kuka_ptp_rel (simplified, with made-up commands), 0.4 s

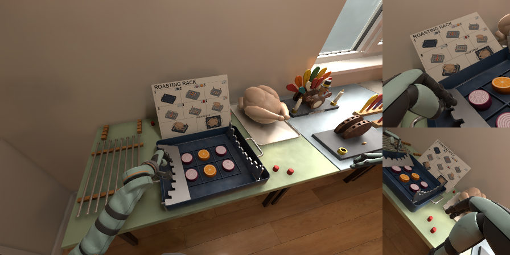R joints 16 68 10 105 124 -93 9, 440 -368 252, -5 19 -98, 77 64 9, 80, tips 12 -7 104, 17 85 105, 3 85 106. L joints -1 19 -10 127 17 -70 74, 456 222 101, 42 -31 -85, -86 -44 -26, 0, tips 1 -47 96, 18 -37 104, 6 -43 105. Torso joints 256. Base. Head 16 37. Camera 134 22 629, 70 22 -68, 27 -96 -3

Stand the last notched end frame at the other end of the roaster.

R: GRIP(79.8)
L: PTP_REL {A1 0.88, A2 4.44, A3 -0.44, A4 -0.03, A5 5.08, A6 0.30, A7 -3.54}
L: GRIP(24.8)
L: SET_thumb({thumb_x -3.9, thumb_y 18.8, thumb_z -0.2})
L: SET_index({index_x -0.3, index_y -17.8, index_z 1.1})
L: SET_middle({middle_x 1.3, middle_y -17.5, middle_z 2.2})
